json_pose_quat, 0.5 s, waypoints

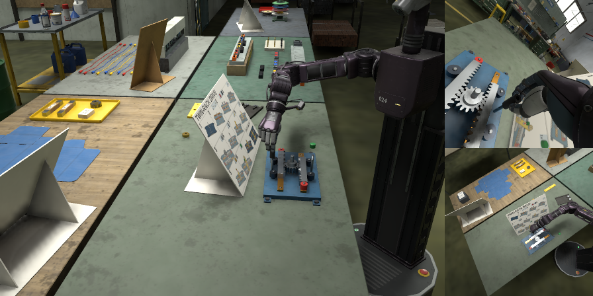R 617 -85 106, 10 5 -99, 84 53 10, 12, tips 13 26 104, 20 52 105, 5 49 105, -8 34 53, -18 33 48. Base. Camera 1433 825 739, -50 -73 -46, -82 57 -2
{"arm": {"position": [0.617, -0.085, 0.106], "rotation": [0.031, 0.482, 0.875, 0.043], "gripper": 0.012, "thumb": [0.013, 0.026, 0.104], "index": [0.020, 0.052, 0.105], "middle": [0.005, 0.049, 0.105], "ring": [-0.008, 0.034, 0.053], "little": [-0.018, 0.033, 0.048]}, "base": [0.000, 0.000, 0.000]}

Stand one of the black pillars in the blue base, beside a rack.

{"arm": {"position": [0.617, -0.085, 0.066], "gripper": 0.008, "thumb": [0.013, 0.029, 0.104], "index": [0.020, 0.050, 0.105], "middle": [0.005, 0.048, 0.105], "little": [-0.018, 0.033, 0.047]}}
